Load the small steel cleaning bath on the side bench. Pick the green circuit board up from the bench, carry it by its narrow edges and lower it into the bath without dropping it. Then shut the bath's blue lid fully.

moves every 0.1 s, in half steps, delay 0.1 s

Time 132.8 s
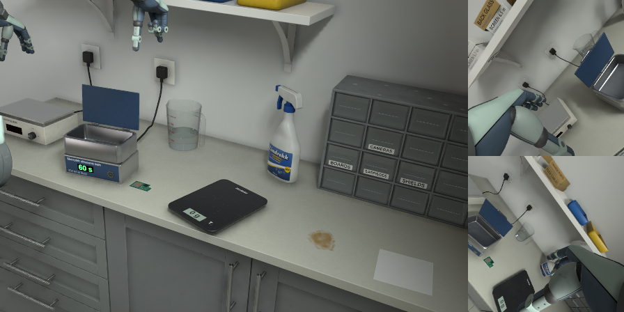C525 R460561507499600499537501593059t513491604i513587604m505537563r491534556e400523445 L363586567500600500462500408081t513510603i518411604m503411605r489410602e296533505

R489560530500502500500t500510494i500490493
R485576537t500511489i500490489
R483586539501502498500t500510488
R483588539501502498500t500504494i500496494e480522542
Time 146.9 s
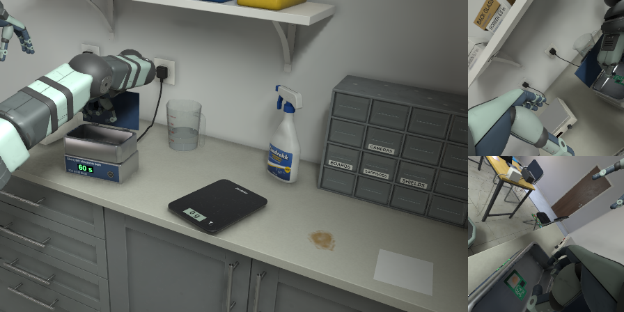C525 R416630560500600500404500529027t513512591i513566592m505536562r492534555e432574488 L363586567500600500462500408081t513510603i518411604m503411605r489410602e296533505

Rt498482512i499519510
Rt499482506i501513505
Rt500487501
Rt500494499
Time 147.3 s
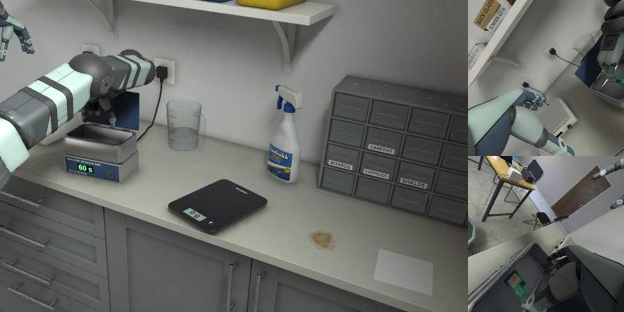C525 R416630559500600500404500529056t513493604i512586604m505536562r492534555e432574488 L363586567500600500462500408081t513510603i518411604m503411605r489410602e296533505

Ri500502500
hold
hold
R499484496501502502500t500503501i500492501
R501466498502506501500t500507501i500489501
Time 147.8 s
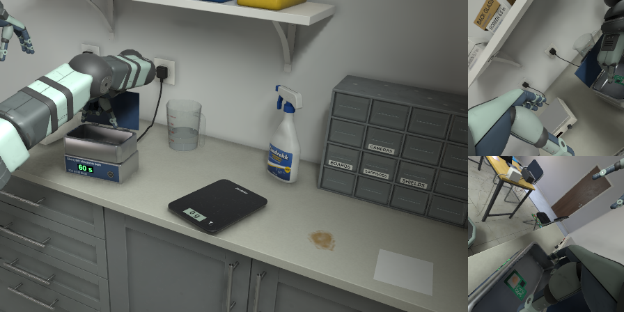C525 R416630559500600500404500529061t513489603i513589604m505536562r492534555e432574488 L363586567500600500462500408081t513510603i518411604m503411605r489410602e296533505

R512452497507522502500t500510501i500490501
R522448496510540506500t500511500i500492500
R528446497512552507500t500511500i500491500
R531448498514556507500t500511500i500489500
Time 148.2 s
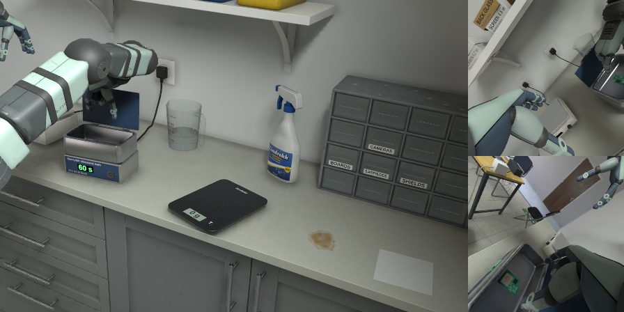C525 R418621560498600504410496544045t513499604i513577605m505536562r492534555e432563484 L363586567500600500462500408081t513510603i518411604m503411605r489410602e296533505

R533450502514558507500t500511500i500489500
R534450504515558509500t500512500i500489500
R532456504515558509500t500510500i500489500
R528460505516558506500t500509500i500495500
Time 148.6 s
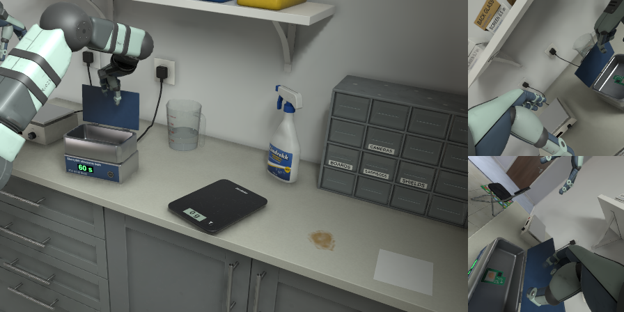C525 R425610561496599515437486576025t513512604i513563605m505536562r492534555e426546474 L363586567500600500462500408081t513510603i518411604m503411605r489410602e296533505

R523468510516558506500t500502500i500499500
R520474513515558509500t500503499i500494499m500500499r500500499
R515484519515558509500t499500500i500498500m499500500r500499500
R510492524514556507500t500503500m500500501r500500501e440492509
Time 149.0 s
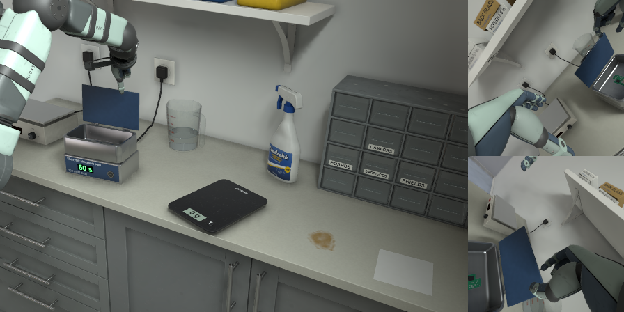C525 R431604564500596527476474594015t513519604i513558605m505536562r492534555e418537467 L363586567500600500462500408081t513510603i518411604m503411605r489410602e296533505

R507496525514554507500i500498500m500500501r500500501
R504500522512548505500t501507499i501493498m500500498r500501498
R502500516509536504500t500502500i499500500m500501500r500500499
R503500510507526504500m500500501
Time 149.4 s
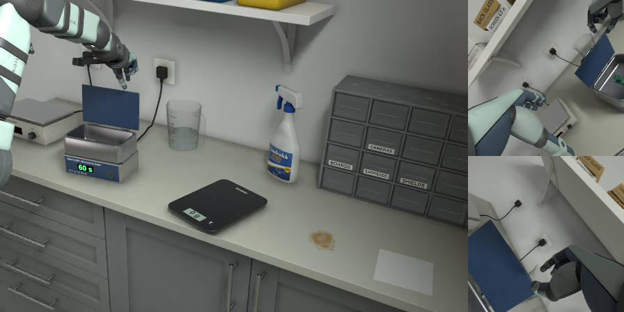C525 R434603570508594534515465592010t513522604i513553605m505536562r492534555e406536469 L362586567500600500462500408081t513510603i518411604m503411605r489410602e296533505

R503500503505514503500i499504501m500500501r500500501
Rr500500501
R499498498
hold
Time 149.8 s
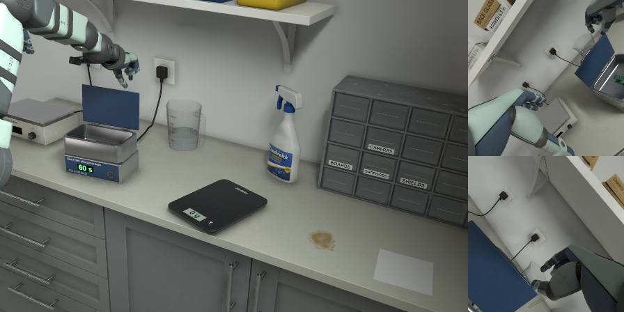C525 R434603571511592537527462588010t513523604i513555605m505537562r492534555e402536471 L363586567500600500462500408081t513510603i518411604m503411605r489410602e296533505

R499500498
R500514500e513508509
R500530500498500499500e524512512
R500540500
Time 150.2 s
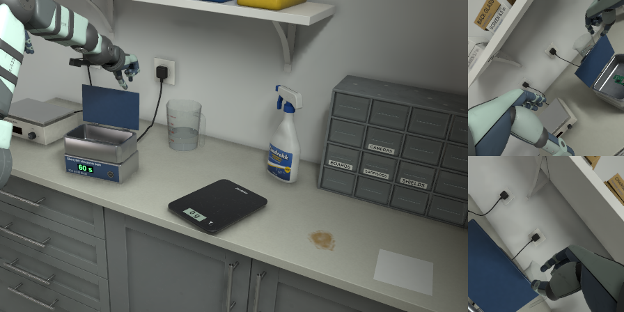C525 R434606572511593536527463589010t513523604i513555605m505537562r492534555e405537472 L362586567500600500462500408081t513510603i518411604m503411605r489410602e296533505

R499538498
R497536488502500499500
R494528479506500498500
R488518462510500497500
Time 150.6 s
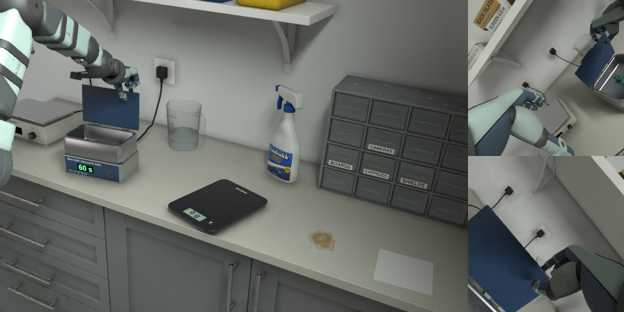C525 R434614570512592537526461588010t513523604i513555605m505537562r492534555e405539474 L363586567500600500462500408081t513510603i518411604m503411605r489410602e296533505

R484510446514500496500
R482512439515500496500e507482478
R482520441514500496500e514488484
R486530446514500496500e508498498
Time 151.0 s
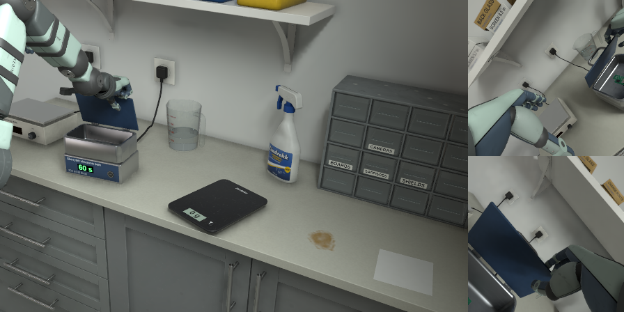C525 R430617559514588546525452584010t513523604i513556605m505537562r492534555e405535469 L362586567500600500462500408081t513510603i518411604m503411605r489410602e296533505

R487540452514500496500
R487548460513500495500
R489550468511500495500e514528531
R491548473512500497500e535532530
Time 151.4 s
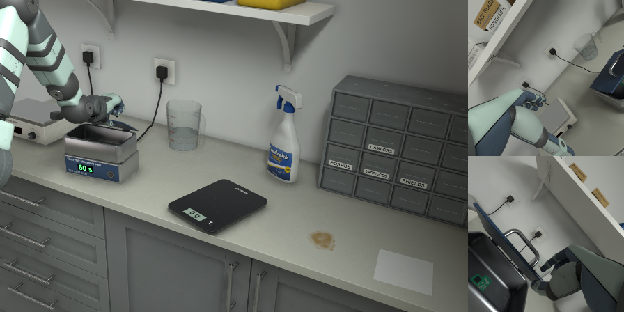C525 R428625551517583554523444579011t513523604i513556605m505537562r492534555e405537471 L363586567500600500462500408081t513510603i518411604m503411605r489410602e296533505

R494540479510500497500e530534529
R497528480508500498500
R495516483
R494508483504500499500
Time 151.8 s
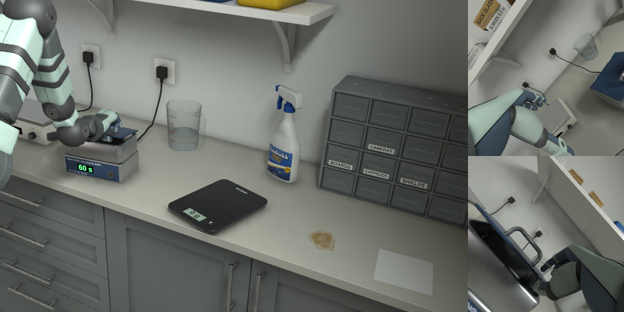C525 R427633547518579559522438576011t513523604i513556605m505537562r492534555e410543477 L363586567500600500462500408081t513510603i518411604m503411605r489410602e296533505

R494504483
R495504483502500499500
R496504485
R496504486
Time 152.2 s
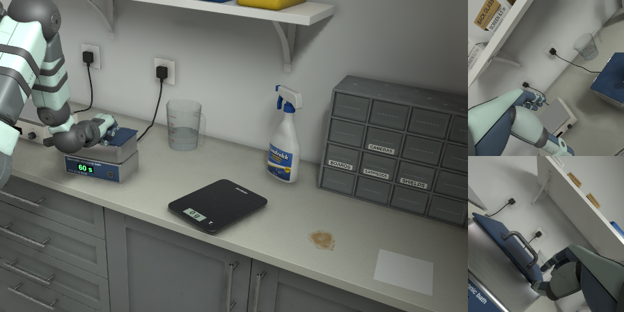C525 R426634544518578560522437575011t513523604i513556605m505537562r492534555e412545478 L362586567500600500462500408081t513510603i518411604m503411605r489410602e296533505

R495504487
hold
R498500494
hold
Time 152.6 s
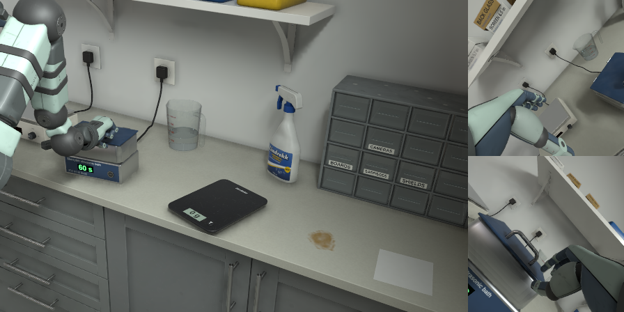C525 R425635542518578560522437575011t513523604i513556605m505537562r492534555e414545478 L363586567500600500462500408081t513510603i518411604m503411605r489410602e296533505

hold
R497488490t500498500i500502500
R495474483t500495500i500505500
R493454481494502502500t500492500i500509500
R494440483486502504500t500491500i500509500
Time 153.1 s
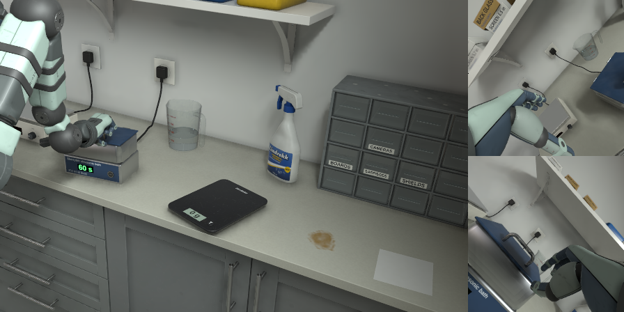C525 R425632540518578560522438575015t513520604i513558605m505537562r492534555e414543476 L363586567500600500462500408081t513510603i518411604m503411605r489410602e296533505

R495428487481500505500t500494500
R495422489477498508500
R498434492481498507500
R498454494487500505500
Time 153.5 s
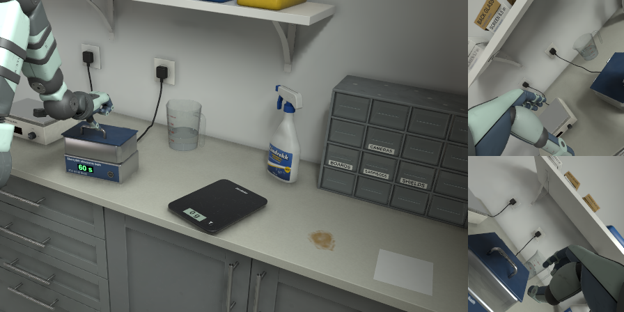C525 R424615537515587547525451584026t513513604i513566605m505537562r492534555e412527454 L362586567500600500462500408081t513510603i518411604m503411605r489410602e296533505

R499478498492500502500
hold
hold
hold
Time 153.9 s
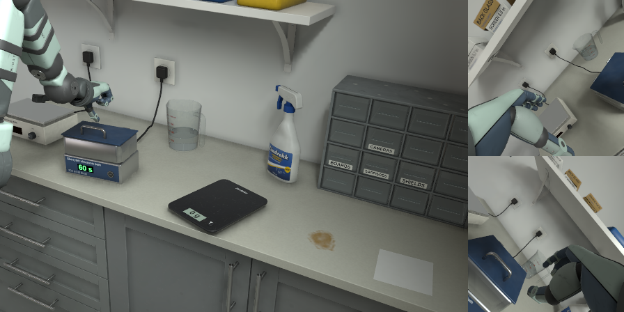C525 R424612538514589544525454585026t513513604i513566605m505537562r492534555e412526451 L363586567500600500462500408081t513510603i518411604m503411605r489410602e297533505

hold
R499498496
hold
R501498498
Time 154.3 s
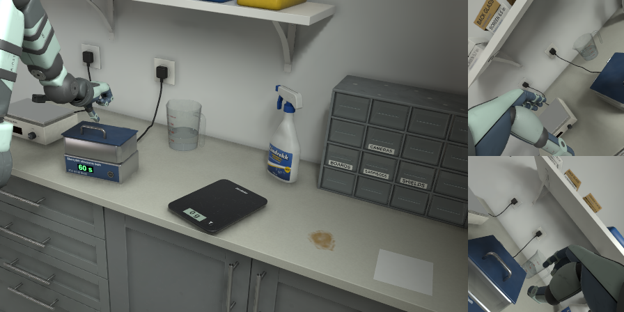C525 R424612537514589544525454585026t513513604i513566605m505537562r492534555e412526451 L363586567500600500462500408081t513510603i518411604m503411605r489410602e296533505

hold
hold
hold
hold
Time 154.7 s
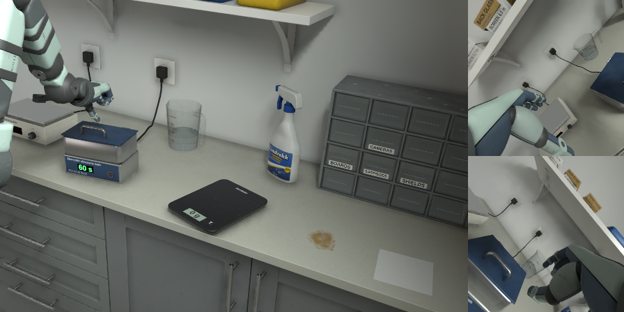C525 R424612537514589544525454585026t513513604i513566605m505537562r492534555e412526451 L363586567500600500462500408081t513510603i518411604m503411605r489410602e296533505

hold
hold
hold
hold
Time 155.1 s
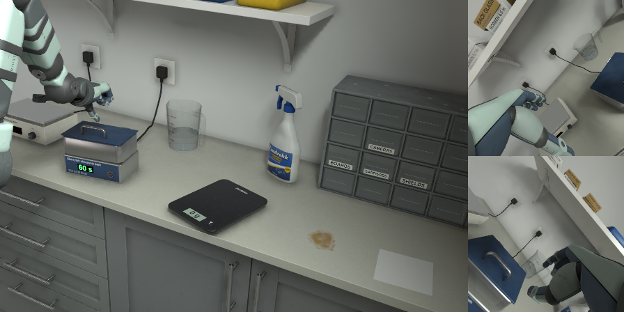C525 R424612537514589544525454585026t513513604i513566605m505537562r492534555e412526450 L363586567500600500462500408081t513510603i518411604m503411605r489410602e296533505

hold
hold
hold
hold
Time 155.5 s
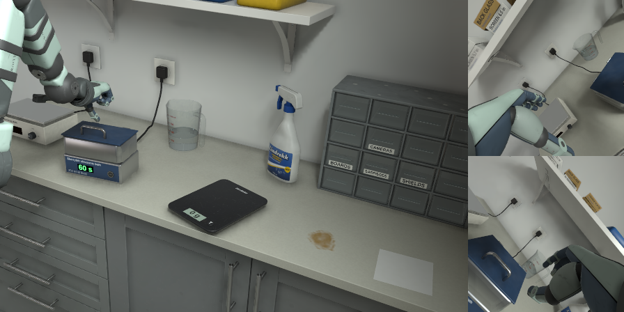C525 R424612537514589544525454585026t513513604i513566605m505537562r492534555e412526450 L363586567500600500462500408081t513510603i518411604m503411605r489410602e296533505

done
